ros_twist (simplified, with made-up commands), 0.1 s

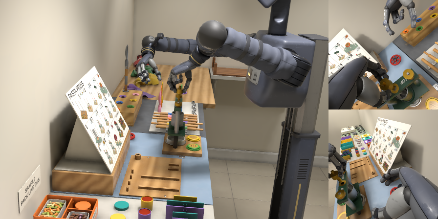R 502 -244 1057, -42 53 -73, 78 62 0, 62, tips 14 8 124, 24 85 125, 6 85 125, -10 40 66, -22 39 60. L 408 -78 1057, -1 -2 -100, -95 32 0, 22, tips 15 -27 124, 24 -65 126, 6 -64 125, -10 -42 56, -22 -42 51. Base. Camera 717 1595 1521, -14 -94 -31, -99 13 6

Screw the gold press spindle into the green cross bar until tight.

right_twist: {linear: {x: 0.000, y: 0.000, z: 0.000}, angular: {x: 0.00, y: 0.00, z: 0.00}}
right_gripper: {position: 0.062}
right_thumb: {thumb_x: 0.000, thumb_y: 0.000, thumb_z: 0.000}
right_index: {index_x: 0.000, index_y: 0.000, index_z: 0.000}
right_middle: {middle_x: 0.000, middle_y: 0.000, middle_z: 0.000}
right_ring: {ring_x: 0.000, ring_y: 0.000, ring_z: 0.000}
right_little: {little_x: 0.000, little_y: 0.000, little_z: 0.000}
left_twist: {linear: {x: 0.002, y: 0.005, z: -0.032}, angular: {x: 0.00, y: 0.00, z: 0.00}}
left_gripper: {position: 0.007}
left_thumb: {thumb_x: 0.000, thumb_y: 0.000, thumb_z: 0.000}
left_index: {index_x: 0.000, index_y: 0.000, index_z: 0.000}
left_middle: {middle_x: 0.000, middle_y: 0.000, middle_z: 0.000}
left_ring: {ring_x: 0.000, ring_y: 0.000, ring_z: 0.000}
left_little: {little_x: 0.000, little_y: 0.000, little_z: 0.000}
cmd_vel: {linear: {x: 0.000, y: 0.000}, angular: {z: 0.00}}
